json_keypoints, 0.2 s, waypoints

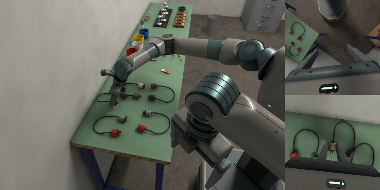R 601 -617 48, 24 -25 -94, -72 -69 0, 31. L 611 -21 331, -6 -5 -100, -2 100 -5, 124. Camera 850 141 829, -37 -63 -69, -85 53 -3
{"right": {"points": [572.5, -587.1, 161.4, 619.0, -599.1, 48.5, 582.5, -634.0, 48.5]}, "left": {"points": [617.8, -14.8, 450.1, 609.2, 50.6, 326.7, 612.0, -93.2, 334.3]}}

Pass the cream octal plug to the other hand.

{"right": {"points": [572.4, -581.1, 225.8, 613.8, -594.3, 112.1, 584.7, -623.1, 112.2]}, "left": {"points": [629.8, -16.2, 445.7, 604.1, 32.6, 318.0, 614.7, -106.1, 340.6]}}
